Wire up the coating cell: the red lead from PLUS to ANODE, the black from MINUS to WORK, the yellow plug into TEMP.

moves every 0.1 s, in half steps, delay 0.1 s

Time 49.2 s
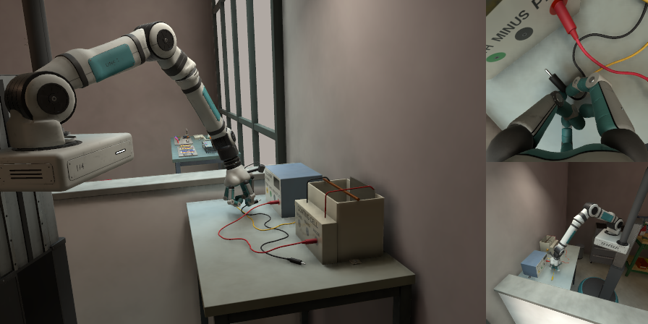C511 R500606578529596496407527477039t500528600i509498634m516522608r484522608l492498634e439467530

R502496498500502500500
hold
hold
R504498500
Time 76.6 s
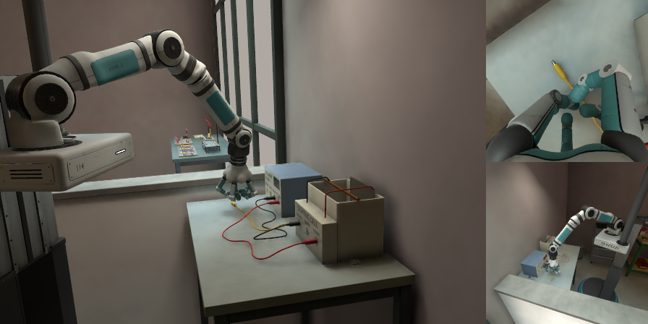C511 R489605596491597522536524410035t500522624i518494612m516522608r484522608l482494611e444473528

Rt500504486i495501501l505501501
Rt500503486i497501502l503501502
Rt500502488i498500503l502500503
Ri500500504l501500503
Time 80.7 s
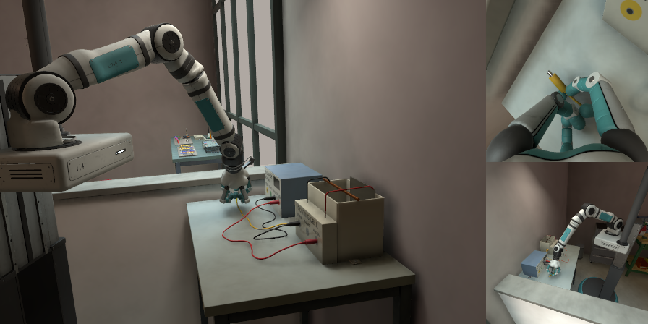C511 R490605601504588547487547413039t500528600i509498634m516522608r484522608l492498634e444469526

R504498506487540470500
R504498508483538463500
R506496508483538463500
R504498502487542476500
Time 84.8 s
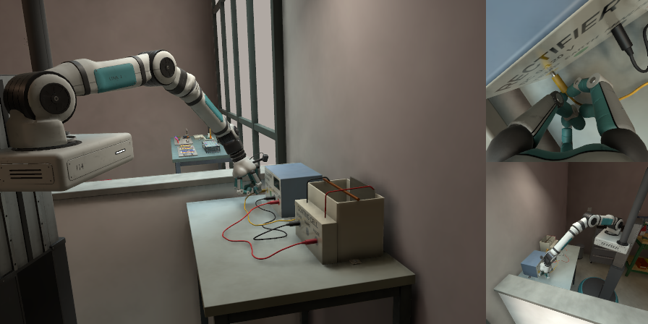C511 R509603606541591500411540479039t500528600i509500634m516522608r484522608l492501634e436484539

R508492502502500490500
R510494502502498490500
R510496502
R512494500
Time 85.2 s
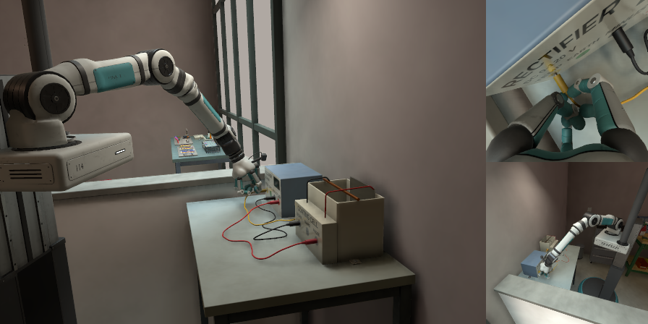C511 R510602607546589501414546479039t500528600i509502633m516522608r484522608l491502633e436484539

R516494500
R518494499
hold
R510496500
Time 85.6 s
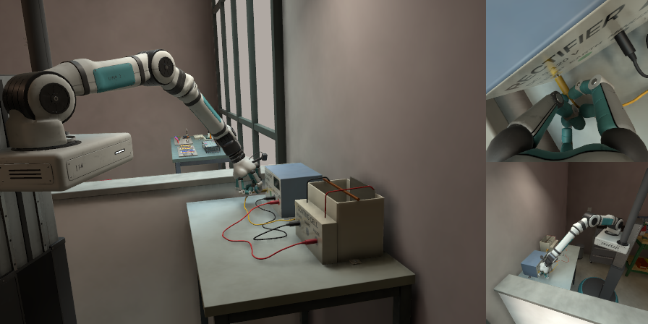C511 R511602607547588502414546479039t500528600i509504633m516522608r484522608l491504633e436484539

Ri494495498l506495498
hold
R508496500
R510496500
R514496500
hold
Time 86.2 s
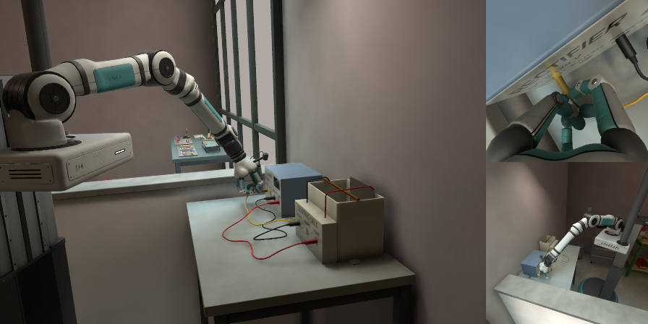C511 R512602607547588502414546479039t500528600i509505632m516522608r484522608l491505632e436485539

hold
R500498498
R490498496
R486500494500502506500
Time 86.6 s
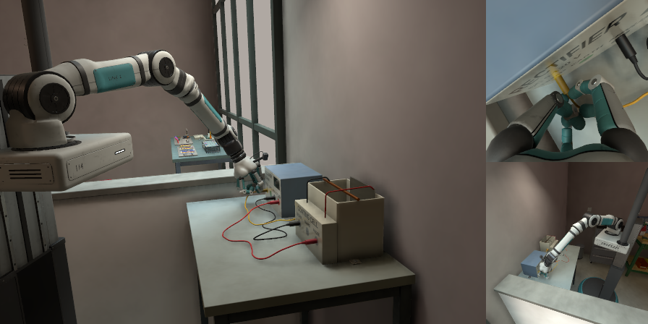C511 R511602607547588502414547479039t500528600i509503633m516522608r484522608l492503633e436485539

R488500494496502514500
R496498496498500506500
R500498498502500494500
R500496498502500492500i495498497l506498497
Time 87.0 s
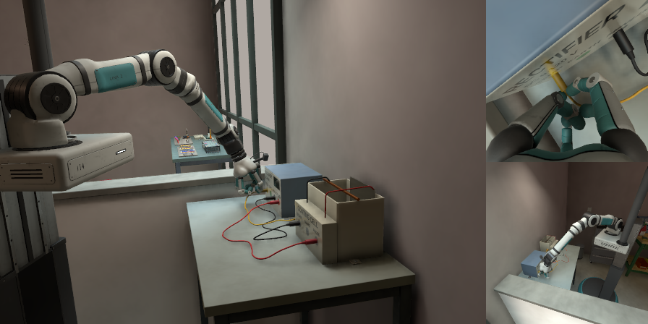C511 R510602607543590501412543479039t500528600i509499634m516522608r484522608l491499634e436484539

Rl505497497
Ri495497498
Rl505497498
Ri506498504l494498504
Ri505498500l494498500
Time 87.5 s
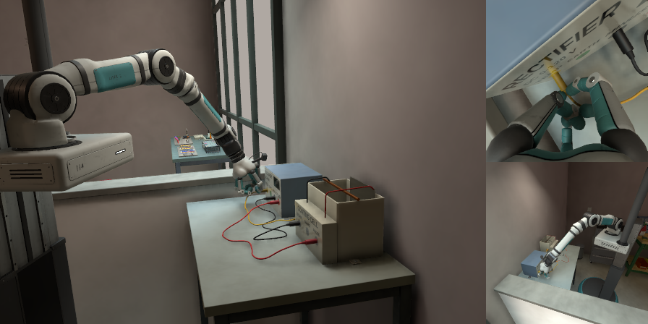C511 R510602607546589501413545479039t500528600i509498635m516522608r484522608l491498635e436484539

Ri508496504l491496504
Ri510495506l490495506
Ri507497505l494497505
Ri501499503l499499503
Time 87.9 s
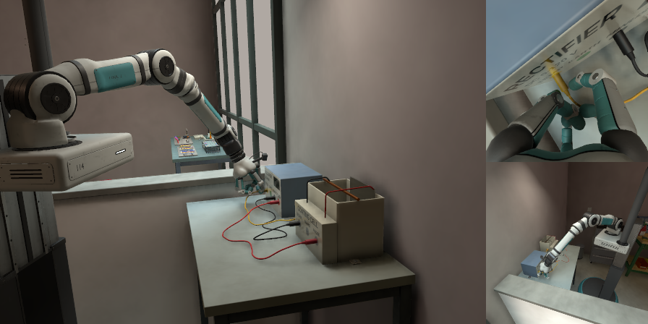C511 R511602607546589501413545480039t500528600i519494640m516522608r484522608l481494640e436484539

Rl502501502
Ri498501501
Ri499500502l501500502
Rl499499502
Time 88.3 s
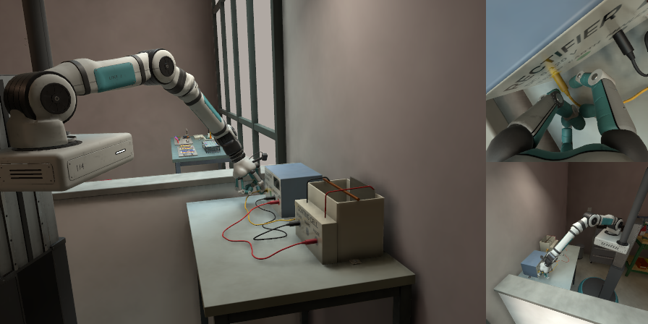C511 R510602607546589501413545480039t500528600i519494642m516522608r484522608l482494643e436484539

Ri501500502l498499503
Ri502500503l498499503
Ri502499503
hold
R496494498
R492492498
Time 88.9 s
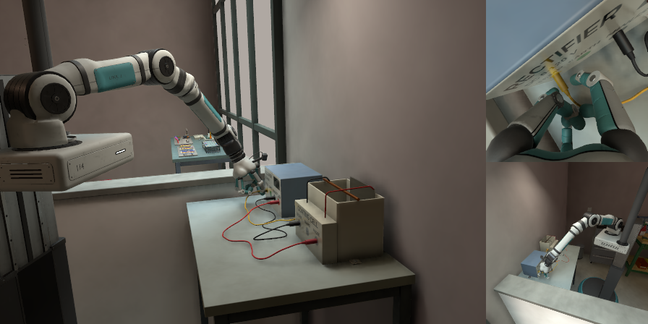C511 R510602607546589501413545480039t500528600i521493647m516522608r484522608l479493647e436484539

R488486498500498500500
R484480496
R478472495498498500500
R470468495498496502500
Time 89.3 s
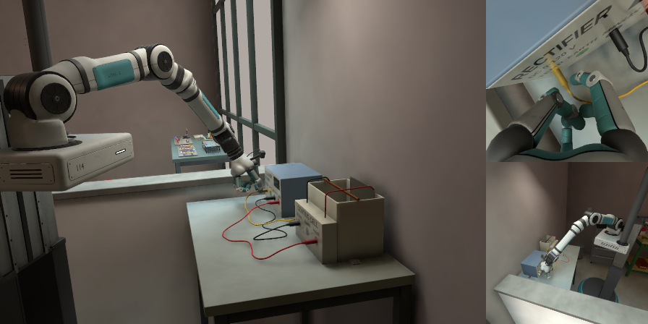C511 R508599607546589502413545479039t500528600i521493647m516522608r484522608l479493647e435480539

R460458493
R448448492
R436442490500502500500
R428440486500506498500
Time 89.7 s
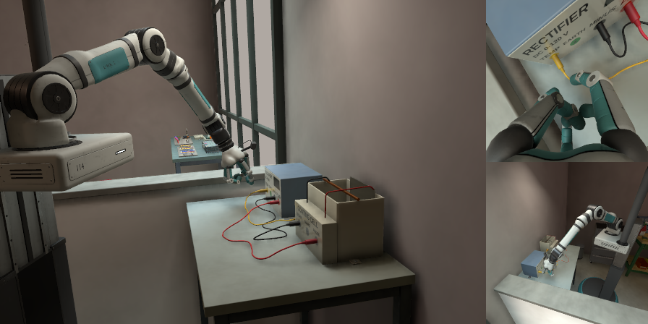C511 R498589605545589502413544477039t500528600i521493647m516522608r484522608l479493647e430469537

R432446486502506498500
R442456488
R460468489
R476480493
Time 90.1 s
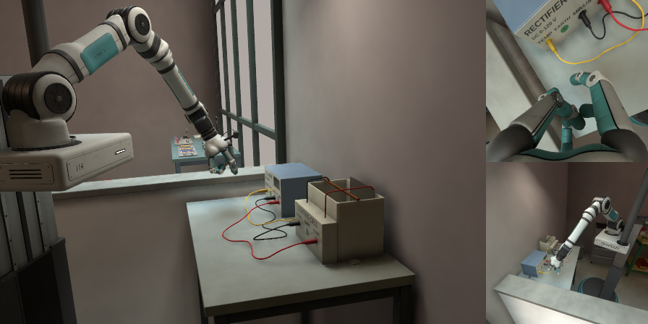C511 R485579603546589502413546480039t500528600i521493647m516522608r484522608l479493647e422455534

R488490496
hold
hold
R500498498500498500500
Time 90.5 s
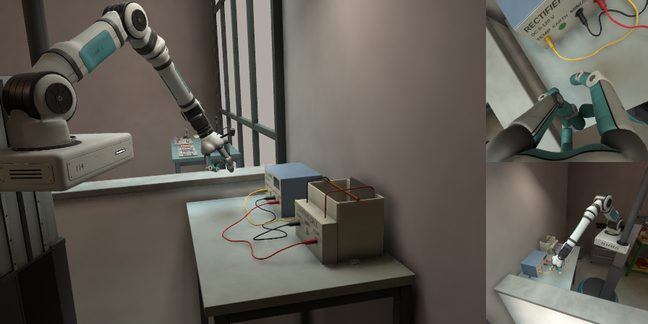C511 R482577602546589501413545480039t500528600i521493647m516522608r484522608l479493647e420453533

hold
R500498498500500500500
hold
R498498498
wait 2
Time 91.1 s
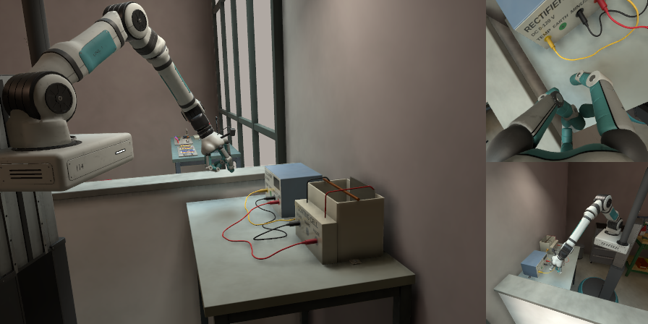C511 R483577602546589501413545479039t500528600i521493647m516522608r484522608l479493647e420453533

hold
hold
hold
hold
